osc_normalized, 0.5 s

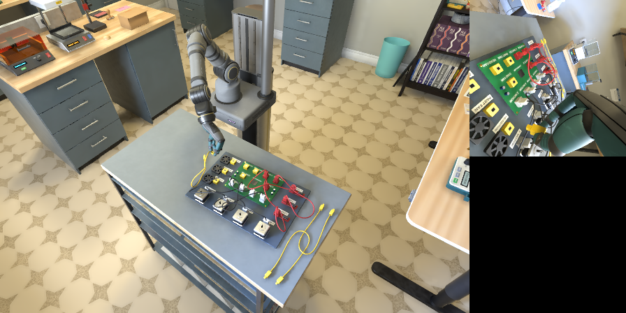R 505 302 996, 39 -4 -92, 8 100 -1, 1, tips 13 28 104, 13 47 105, 5 37 53. Base. Camera 1007 849 1758, -51 -45 -73, -62 78 -5

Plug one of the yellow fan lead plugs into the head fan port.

[0.137, 0.132, -0.260, -0.038, -0.501, 0.024, 1.00, 0.000, 0.000, 0.000, 0.000, 0.000, 0.000, 0.000, 0.000, 0.000, 0.000, 0.000, 0.000]
